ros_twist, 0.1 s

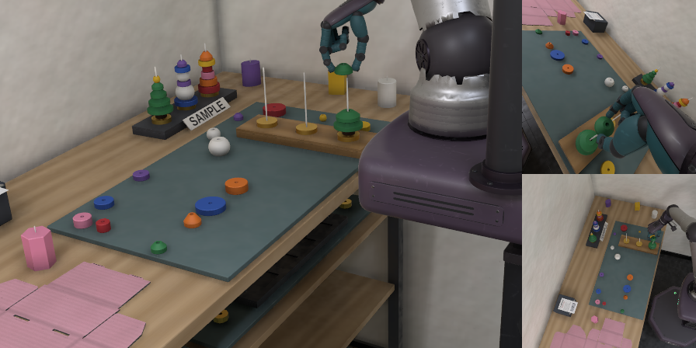R 396 -291 1021, -9 15 -98, 87 50 0, 18, tips 15 24 124, 15 69 125, 6 44 67, -10 41 59, -21 40 54. Base. Camera -330 1080 1504, 51 -75 -41, -84 -54 -7

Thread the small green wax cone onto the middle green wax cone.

twist: {linear: {x: -0.004, y: -0.008, z: -0.006}, angular: {x: 0.00, y: 0.00, z: 0.00}}
gripper: {position: 0.003}
thumb: {thumb_x: 0.000, thumb_y: 0.000, thumb_z: 0.000}
index: {index_x: 0.000, index_y: 0.000, index_z: 0.000}
middle: {middle_x: 0.000, middle_y: 0.000, middle_z: 0.000}
ring: {ring_x: 0.000, ring_y: 0.000, ring_z: 0.000}
little: {little_x: 0.000, little_y: 0.000, little_z: 0.000}
cmd_vel: {linear: {x: 0.000, y: 0.000}, angular: {z: 0.00}}
